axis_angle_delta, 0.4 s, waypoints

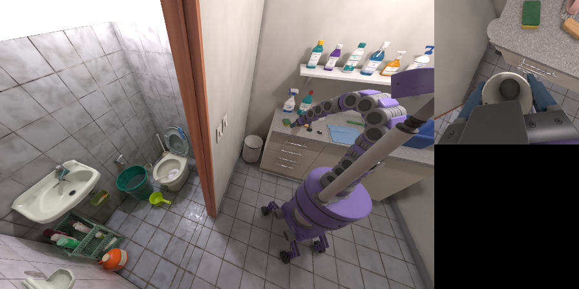R 514 -3 1025, 49 0 -87, 0 -100 0, 74. Base. Camera -244 798 1785, 67 -13 -73, -21 -98 -3

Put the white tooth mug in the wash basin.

position: -0.1 -0.1 0.0; rotation: 0.18 -0.98 -0.04 0.4; gripper: 7.1
base: -4.4 12.0 14.2
